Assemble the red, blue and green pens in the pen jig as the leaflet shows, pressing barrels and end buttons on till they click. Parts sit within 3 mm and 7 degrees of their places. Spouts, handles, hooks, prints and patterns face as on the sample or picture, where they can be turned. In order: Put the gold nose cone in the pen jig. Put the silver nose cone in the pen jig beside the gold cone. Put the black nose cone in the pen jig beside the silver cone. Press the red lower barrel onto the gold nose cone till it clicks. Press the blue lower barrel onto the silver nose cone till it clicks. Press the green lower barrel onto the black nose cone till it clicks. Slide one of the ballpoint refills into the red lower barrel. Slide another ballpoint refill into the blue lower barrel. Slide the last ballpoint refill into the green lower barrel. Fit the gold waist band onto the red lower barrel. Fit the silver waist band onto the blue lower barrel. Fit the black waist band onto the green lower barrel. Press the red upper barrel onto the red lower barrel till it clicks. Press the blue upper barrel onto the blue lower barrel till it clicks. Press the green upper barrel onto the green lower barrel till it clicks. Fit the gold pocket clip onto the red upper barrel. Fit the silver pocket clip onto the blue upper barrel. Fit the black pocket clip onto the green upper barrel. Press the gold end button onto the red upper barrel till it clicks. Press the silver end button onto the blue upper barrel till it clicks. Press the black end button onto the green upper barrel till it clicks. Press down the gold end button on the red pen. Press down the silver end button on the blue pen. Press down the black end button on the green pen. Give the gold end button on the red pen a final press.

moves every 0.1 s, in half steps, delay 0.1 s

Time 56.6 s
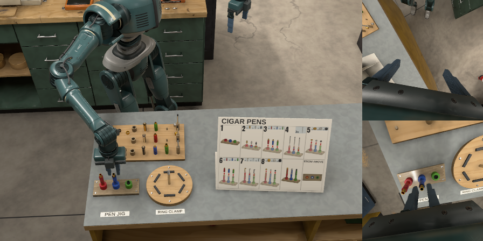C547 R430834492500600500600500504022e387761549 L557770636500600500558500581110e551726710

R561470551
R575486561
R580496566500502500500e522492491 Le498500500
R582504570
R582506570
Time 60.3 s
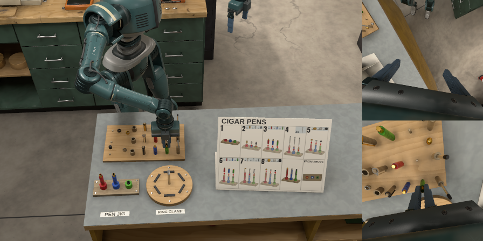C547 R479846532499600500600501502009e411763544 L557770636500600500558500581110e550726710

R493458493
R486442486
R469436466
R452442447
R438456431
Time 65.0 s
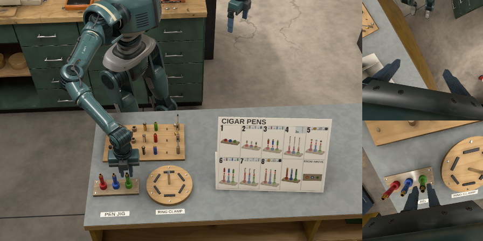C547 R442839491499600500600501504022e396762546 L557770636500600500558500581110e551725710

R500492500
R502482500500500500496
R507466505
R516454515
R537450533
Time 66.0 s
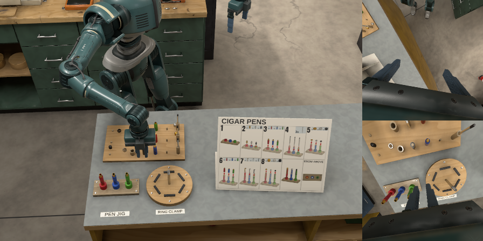C547 R459825506499600500600501503018e397758546 L557770636500600500558500581110e551726710

R582494570502502500500
R582494568e552486494
R582500568
R578506566
R565516557
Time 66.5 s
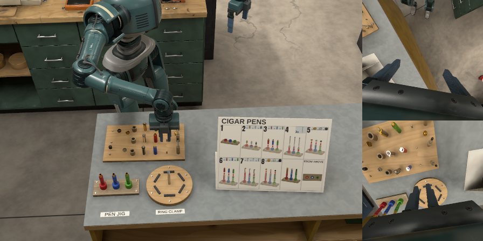C547 R481824524499600500600501502018e410755544 L557770636500600500558500581110e551726710

R551522545
R534524528
R518520513
R505514505
R502508502
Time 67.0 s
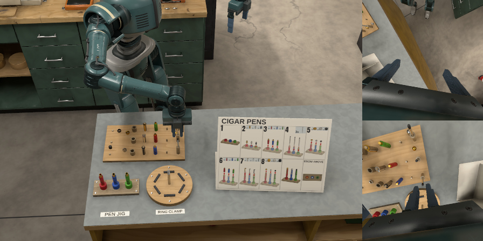C547 R491830532499600500600501502018e420757544 L557770636500600500558500581110e551726710

R500504500
hold
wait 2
R500510500
R500522500
R500532500
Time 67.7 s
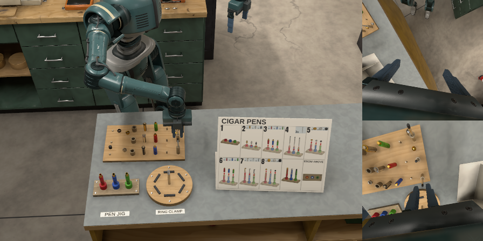C547 R491831532499600500600501502018e420758544 L557770636500600500558500581110e551726710

R500534498
R500526498
R500516500
R500508500
hold
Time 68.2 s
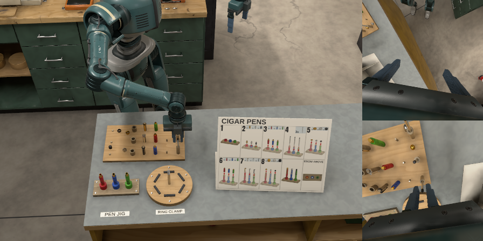C547 R491838532499600500600501502018e421760544 L557770636500600500558500581110e551726710

R500500500
R500498500500502500482
hold
R500500500
hold
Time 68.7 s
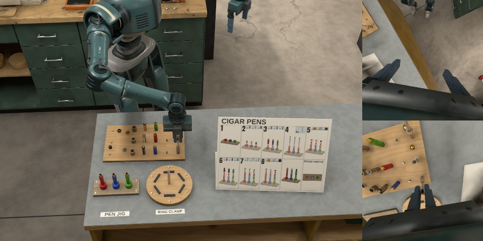C547 R491838532499600500600501501007e421761544 L557770636500600500558500581110e551726710

hold
hold
hold
hold
R500492500
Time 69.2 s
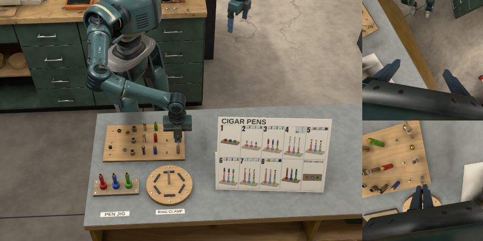C547 R491838532499600500600501501005e421761544 L557770636500600500558500581110e551726710

R500478500
R500454500
R496432497
R485412491
R470406485e465462500
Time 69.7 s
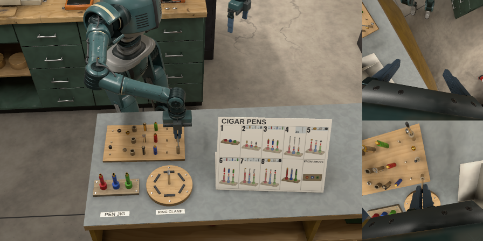C547 R491829532499600500600501501005e420758544 L557770636500600500558500581110e551726710

R446418471
R426438457
R411460449
R404474446
R402486443
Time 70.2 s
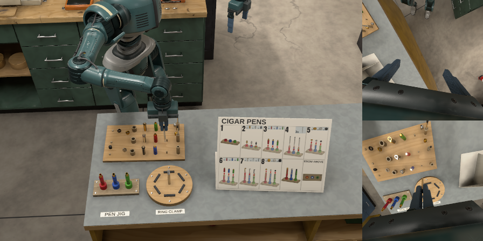C547 R476811524500600500600500501005e405752545 L557770636500600500558500581110e551726710

R400490443
R400490443
R400490443
R400490443
R400492441
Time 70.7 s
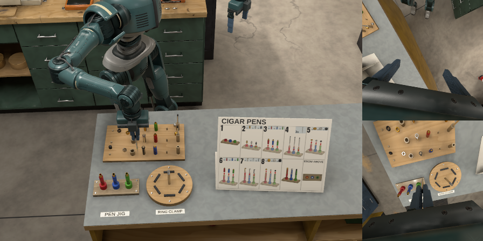C547 R450807509500600501600500501005e387755549 L557770636500600500558500581110e551726710

R400494441
R402500443
R411510449
R426518457
R452522472
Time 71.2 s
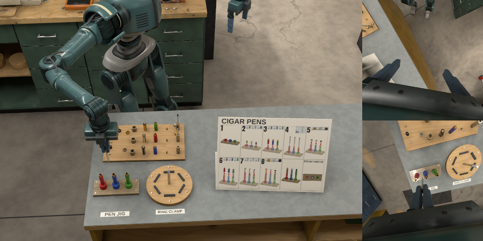C547 R424807494500600501600500501005e379757553 L557770636500600500558500581110e551726710

R474524486
R491518494
R498510498
hold
hold
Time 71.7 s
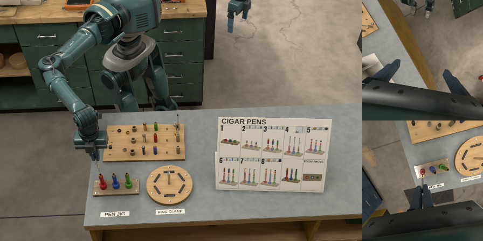C547 R417812490499600500600501501005e378758553 L557770636500600500558500581110e551726710

hold
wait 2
R500508500498500500500
R500516502
R500524502498500500500
R500528500498500500500
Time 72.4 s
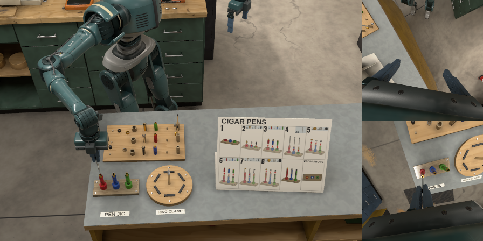C547 R417814491499600499600501501005e377758553 L557770636500600500558500581110e551726710

R500526500
R498522500
R500516500
R500510500
hold
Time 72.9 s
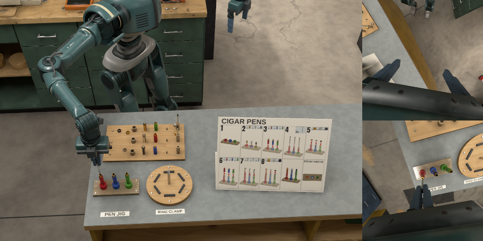C547 R417819491500600499600500501005e377759554 L557770636500600500558500581110e551726710

hold
R500500500
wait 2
R500502500
R500504500
R500508500
R500512500
R500522500
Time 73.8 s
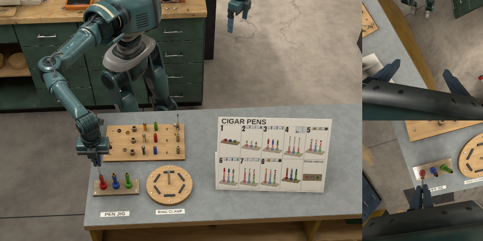C547 R417821491500600499600500501005e377759554 L557770636500600500558500581110e551726710

R500528500
R500528500
R500524500
R500514500
hold
